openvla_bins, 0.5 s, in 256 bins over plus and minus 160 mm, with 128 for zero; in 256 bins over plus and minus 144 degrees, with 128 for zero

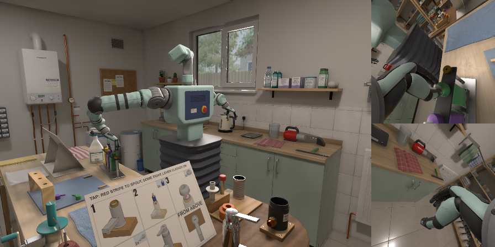R 381 -34 1839, 1 99 17, 100 -1 -1, 40, tips 12 13 104, 18 66 105, 3 66 105. L -460 169 1396, 0 99 16, -100 -1 9, 14, tips 12 -26 104, 18 -53 106, 4 -53 106. Base. Camera 571, -1 -99 -17

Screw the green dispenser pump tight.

128 128 128 128 128 128 128 128 128 128 128 128 128 128 128 128 129 129 129 128 77 119 45 128 128 128 128 128 128 128 128 128 128 128 128
